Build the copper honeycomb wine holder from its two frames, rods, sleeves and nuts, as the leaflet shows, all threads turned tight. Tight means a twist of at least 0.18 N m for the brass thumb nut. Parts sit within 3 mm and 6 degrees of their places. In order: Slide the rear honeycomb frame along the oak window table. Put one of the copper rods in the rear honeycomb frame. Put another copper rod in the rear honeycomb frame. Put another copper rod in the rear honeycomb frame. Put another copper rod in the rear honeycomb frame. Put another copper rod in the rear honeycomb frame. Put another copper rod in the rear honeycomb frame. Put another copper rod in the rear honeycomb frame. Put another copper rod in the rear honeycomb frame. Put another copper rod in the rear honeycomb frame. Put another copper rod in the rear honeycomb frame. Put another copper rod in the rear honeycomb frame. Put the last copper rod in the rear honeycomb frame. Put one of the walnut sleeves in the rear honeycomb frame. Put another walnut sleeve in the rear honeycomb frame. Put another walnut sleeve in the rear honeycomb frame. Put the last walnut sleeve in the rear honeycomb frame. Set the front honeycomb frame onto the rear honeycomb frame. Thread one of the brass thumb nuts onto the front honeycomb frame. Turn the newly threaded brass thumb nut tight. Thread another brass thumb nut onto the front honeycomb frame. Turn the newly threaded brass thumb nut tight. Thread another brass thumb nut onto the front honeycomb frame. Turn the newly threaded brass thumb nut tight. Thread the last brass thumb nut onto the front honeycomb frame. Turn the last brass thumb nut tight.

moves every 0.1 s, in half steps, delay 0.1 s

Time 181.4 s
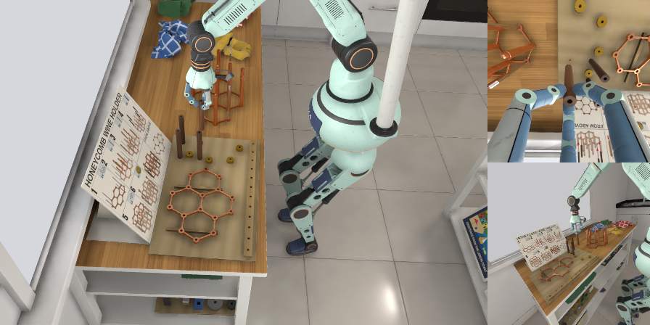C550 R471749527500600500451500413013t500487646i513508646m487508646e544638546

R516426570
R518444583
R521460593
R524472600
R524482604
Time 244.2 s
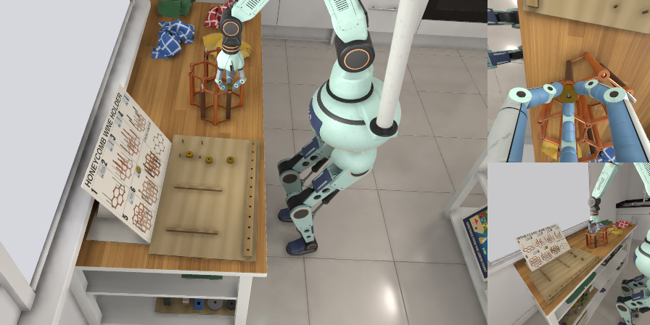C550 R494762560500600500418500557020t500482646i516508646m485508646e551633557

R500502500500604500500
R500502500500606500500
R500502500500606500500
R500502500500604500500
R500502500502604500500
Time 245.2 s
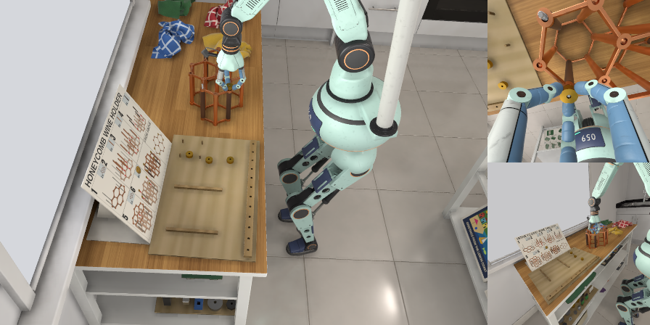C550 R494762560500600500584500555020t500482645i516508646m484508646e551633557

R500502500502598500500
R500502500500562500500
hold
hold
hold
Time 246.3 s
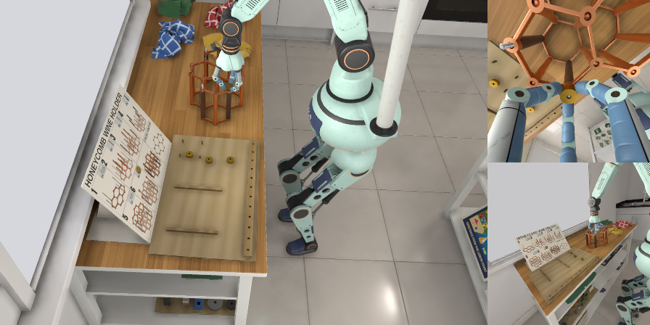C550 R494762560500600500595500533026t500479646i518510646m482509646e550633557

R500500500500394500500t500499500i502501500m498501500
R500500500500392500500t500498501i502501501m498501501
R500500500500390500500i501501501m498502501
R500500500498392500500i501501501
R500500500498392500500
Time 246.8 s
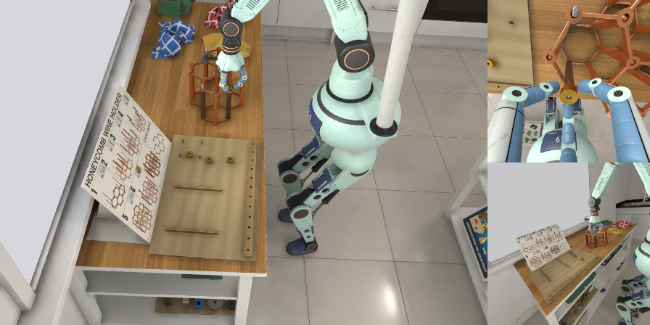C550 R494762560500600500524499597032t500476646i521511647m479511646e550633557

R500500500500392500500
R500500500500392500500
R500500500500392500500
R500500500500392500500
R500500500500392500500
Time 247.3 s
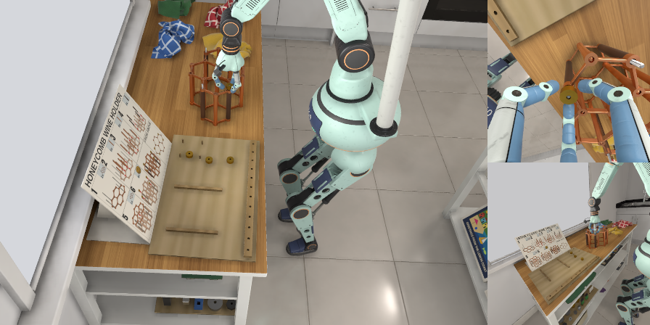C550 R494762560500600500430500571032t500476646i521512647m479512647e550633557

R500500500500392498500
R500500500500394498500
R500500500498392500500
R500500500498390500500
R500500500500390500500
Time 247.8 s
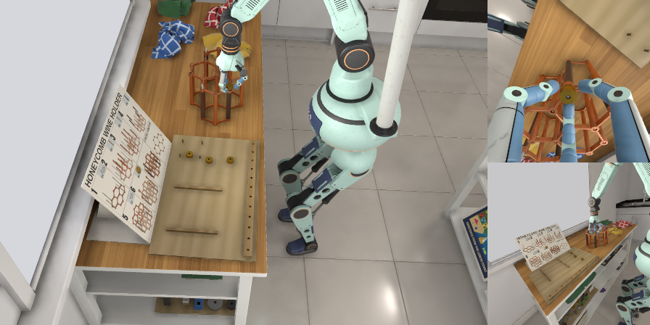C550 R494762560501600500403501478032t500476646i521512647m479512647e550633557

R500500500500392500500
R500500500500394500500
R500500500500392500500
R500500500500392500500
R500500500500392500500
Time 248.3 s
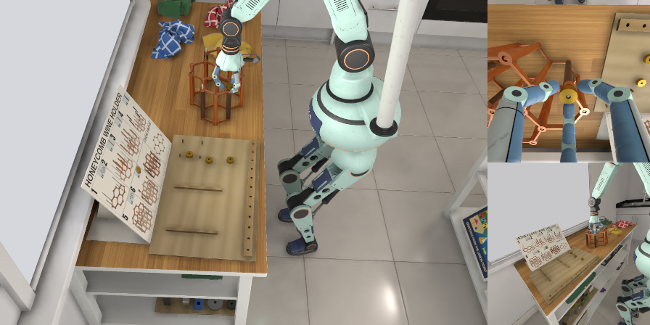C550 R494762560501600500469500405032t500476646i521512647m479512647e550633557

R500500500500394500500
R500500500500392500500
R500500500500390500500
R500500500500392500500
R500500500500394500500
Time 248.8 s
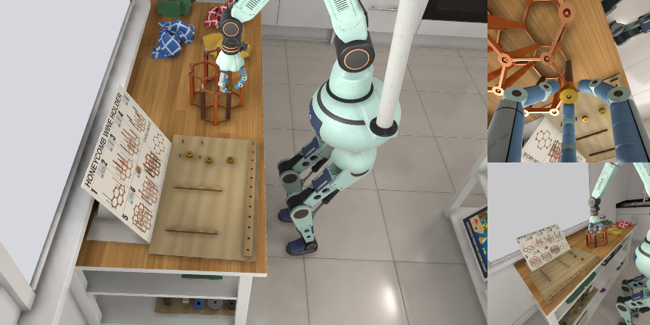C550 R494762560500600500565500424032t500476646i521512647m479512647e550633557

R500500500500400500500
R500500500500436500500
R500500500500478500500
hold
hold
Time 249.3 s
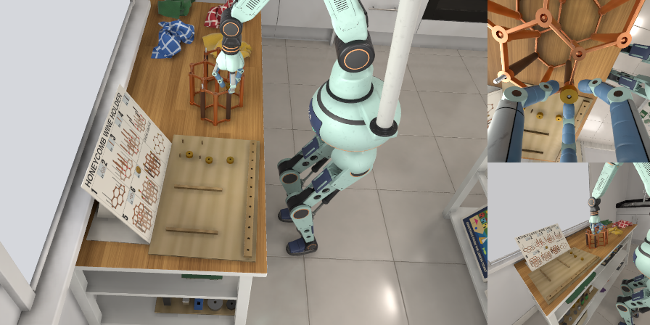C550 R494762560500600501596500472032t500476646i521512647m479512647e550633557

R500498502500504500500t500505500i495498500m504497500
R500498504500508500500
R500498504500512500500t500505500i495497500m504497500
R500500502500516500500t500501500i498499499m502499499
R500500500500526500500t500503498i495497497m507497497
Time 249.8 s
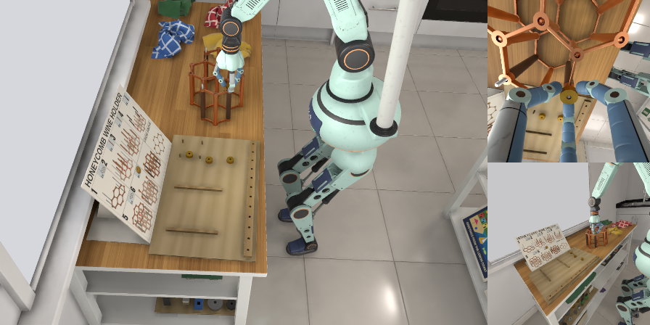C550 R494761560500600501594500466024t500481647i516510647m481510647e551633557

R500500500500544500500t500504498i494497497m507496497
R500500500500570500500t500503499i496498498m505497498
R500500502500592500500t500503499i495498498m505495497
R498500502500602500500t500504498i493498497m506494496
R498500500502606500500t500504498i492498497m508493496
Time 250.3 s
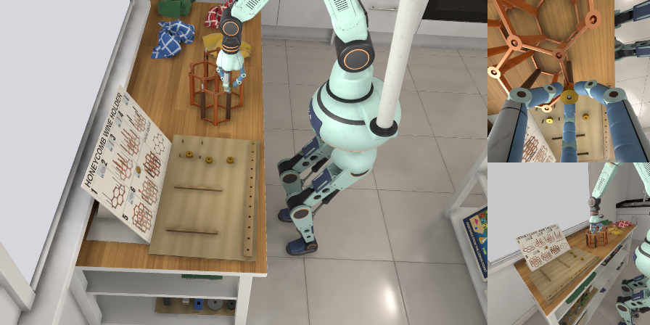C550 R494762560501600500557500418021t500483646i516508646m483511646e550633557

R498498500502604500500t500505498i490497496m508492496
R498498500500604500500t500505498i488497495m509492495
R498500502500606500500t500506497i487497494m509491494
R498500502500606500500
R498498502500604502500
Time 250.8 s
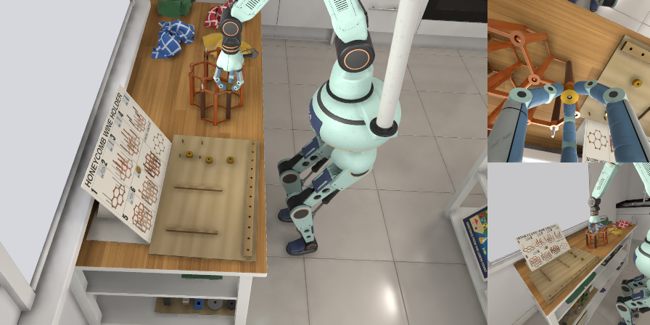C550 R494762560501600500462501407020t500483645i516508646m484510646e550633557

R496498501502606502500m509492495
R496498501502606500500
R498498502500604500500i487498494
R498498504500606500500
R498498504500604500500
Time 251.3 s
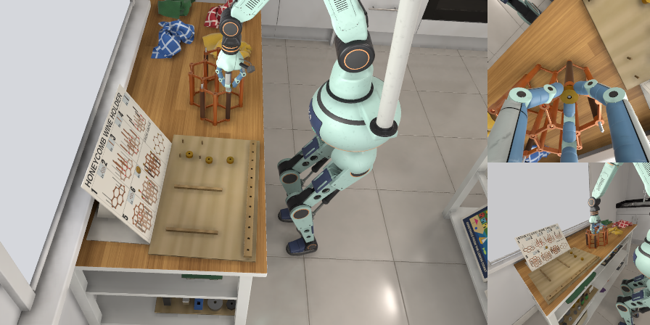C550 R494762560501600500402501481020t500483645i516507646m484510646e550633557

R500498504500604500500
R500498504502606502500
R500498504502606500500
R500498502500604500500
R500498502500606500500i487500495m509492495
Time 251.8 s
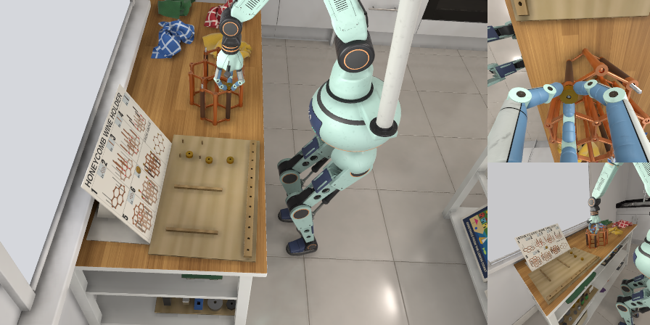C550 R493762560501600500430501571020t500482645i516507645m484509646e550634557

R502498502502606500500
R502498502502606500500
R502498502500606502500
R502498502500606502500
R502498500500604500500
